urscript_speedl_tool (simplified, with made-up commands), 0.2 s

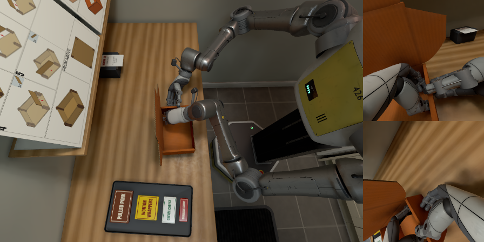R -14 740 351, -1 23 -97, -52 83 20, 47, tips 13 19 134, 25 82 135, 6 82 135, -11 83 132. L -15 778 321, -2 93 37, 96 -8 26, 29, tips 15 -28 134, 25 -73 135, 6 -74 135, -11 -74 131. Base. Camera 814, 3 94 34, 100 -3 0

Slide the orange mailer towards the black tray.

right: speedl(in_tool([0.000, 0.000, 0.000, 0.00, 0.00, 0.00]), a=5)
right: rq_move(140)
right: set_thumb([0.000, 0.000, 0.000])
right: set_index([0.000, 0.000, 0.000])
right: set_middle([0.000, 0.000, 0.000])
right: set_ring([0.000, 0.000, 0.000])
left: speedl(in_tool([0.000, 0.000, 0.000, 0.00, 0.00, 0.00]), a=5)
left: rq_move(187)
left: set_thumb([0.000, 0.000, 0.000])
left: set_index([0.000, 0.000, 0.000])
left: set_middle([0.000, 0.000, 0.000])
left: set_ring([0.000, 0.000, 0.000])
set_base([0.020, 0.037, -0.01])
